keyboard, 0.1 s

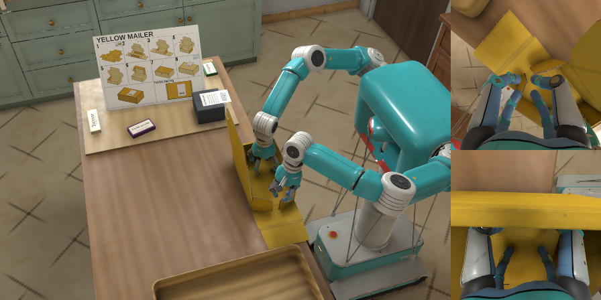R 113 1314 1135, -1 100 0, 88 1 -48, 65, tips 0 -39 123, 39 0 123, 0 39 123, -39 0 122. L 161 1212 925, -16 99 -5, -94 -17 -28, 27, tips 0 20 123, 20 0 123, 0 -20 123, -20 0 123. Base. Camera 1329, -1 73 68, 100 2 0

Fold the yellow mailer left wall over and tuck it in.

R> z11 ring 0 0 1 L> a2 f11 i1 l1 z20 thumb 0 8 0 index 8 0 0 middle 0 -8 0 ring -8 0 0
